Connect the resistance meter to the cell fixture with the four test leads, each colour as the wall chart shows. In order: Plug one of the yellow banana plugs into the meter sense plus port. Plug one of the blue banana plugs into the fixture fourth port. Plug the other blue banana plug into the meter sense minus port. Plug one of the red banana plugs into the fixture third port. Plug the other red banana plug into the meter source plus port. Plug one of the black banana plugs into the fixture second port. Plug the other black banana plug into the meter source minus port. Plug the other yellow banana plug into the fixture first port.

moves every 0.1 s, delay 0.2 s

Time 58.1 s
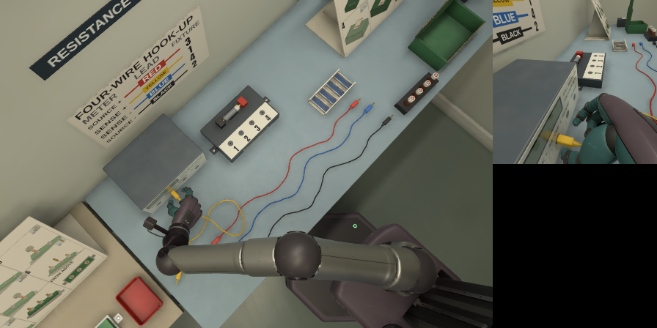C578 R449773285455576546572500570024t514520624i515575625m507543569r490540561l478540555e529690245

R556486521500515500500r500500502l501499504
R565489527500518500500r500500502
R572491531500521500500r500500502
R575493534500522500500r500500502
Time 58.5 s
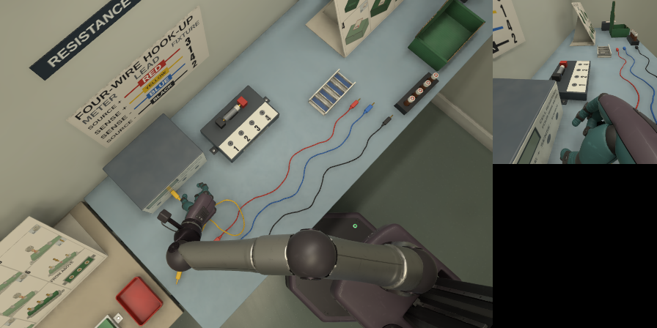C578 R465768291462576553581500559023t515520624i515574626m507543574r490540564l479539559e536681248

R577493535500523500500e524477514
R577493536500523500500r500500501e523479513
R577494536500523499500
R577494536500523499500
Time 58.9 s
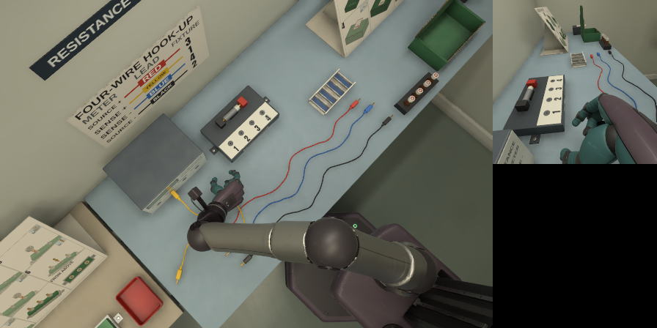C578 R486766302474576560592500540023t515520624i515574626m507543574r490540566l479539560e542675252

R577495536500523499500
R577496536500523500500
R577499536501523500500
R577502536500523500500
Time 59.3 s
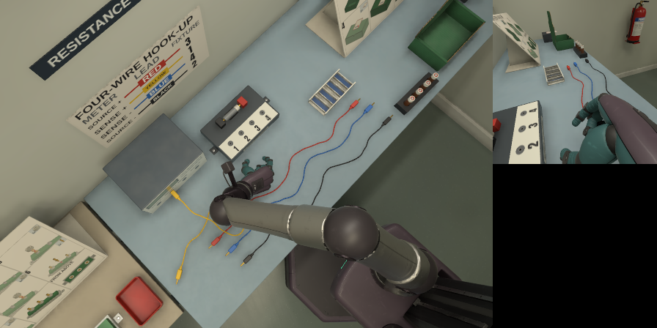C578 R511765314490576564599500516023t515520624i515574626m507543574r490540566l479539560e550668256

R577505536500523500500
R576507536500523500500
R577508536500523500500e513502522
R576509536500522500500
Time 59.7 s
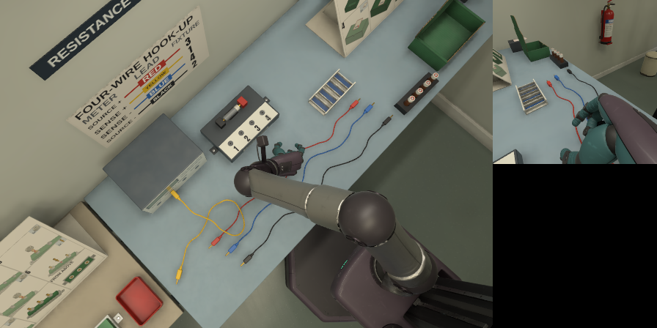C578 R539766328508576565599500487023t515520624i515574626m507543574r490540566l479539560e558665265

R576509536500522500500
R576509537500522500500
R576510537500523500500
R575511536500522500500
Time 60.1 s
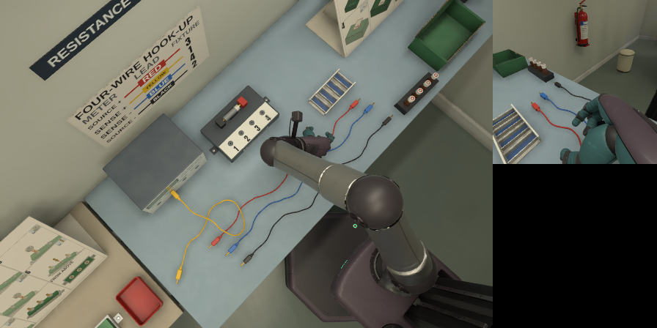C578 R564769340524576561593500463023t515520624i515574626m507543574r490540566l479539560e562666273

R571513535501521500500
R565516533501520500500
R554520529500517500500
R542522525500515500500
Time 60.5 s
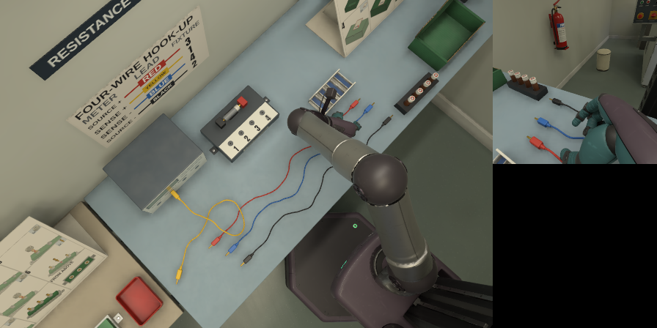C578 R584773351537575554583500444023t515520624i515574626m507543574r490540566l479539560e566670282

R529521518500511500500
R519517512500507500500
R510510506
hold
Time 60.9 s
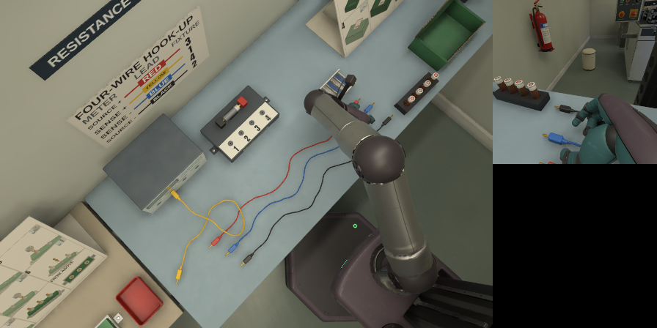C578 R598779359545576547572500431023t515520624i515574626m507543574r490540566l479539560e569678294

R502501500
hold
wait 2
Re495502499
R500499499
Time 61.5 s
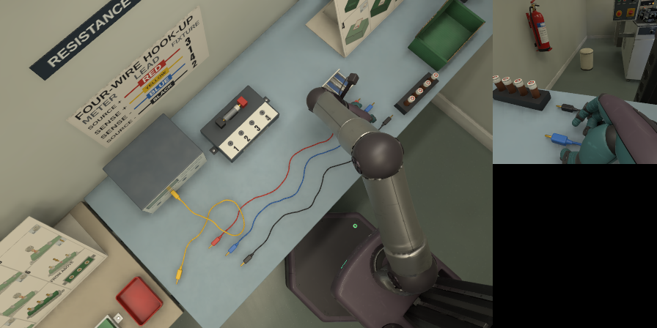C578 R599781360546576547571500430023t515520624i515574626m507543574r490540566l479539560e569681296

hold
R499500499
hold
R500500499
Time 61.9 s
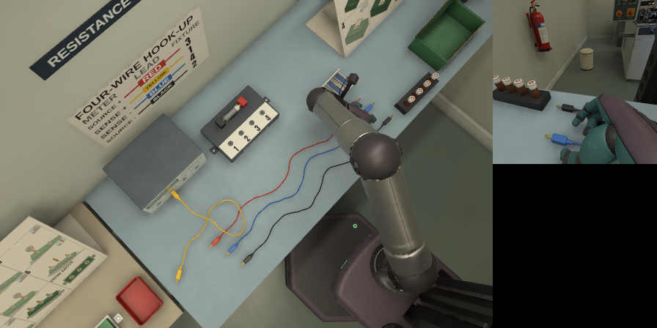C578 R599781360546576547571500430023t515520624i515574626m507543574r490540566l479539560e568681296

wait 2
R503501501t500505500i500494500
R506503503501500500500
R510507506t500505500i500494500
R511510508i500496499
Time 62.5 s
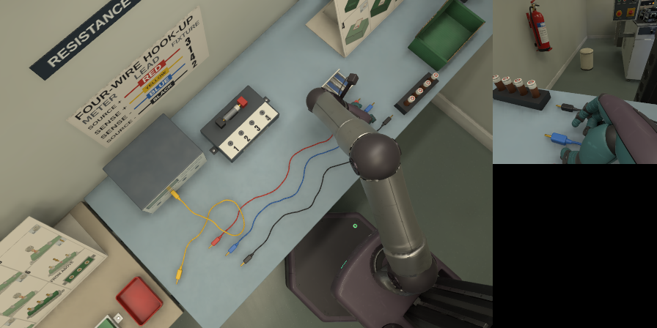C578 R600782361546575547571500430017t515524624i515569626m507543574r490540566l479539560e568681296

R510512508t501511498i502488497m500500498r500500498l500500498
R508512506t500501500i499500500m499500500r500500501l500501500
R506509504500499500500i499503501r500500501l500500501
R504506502m500500501l500500501
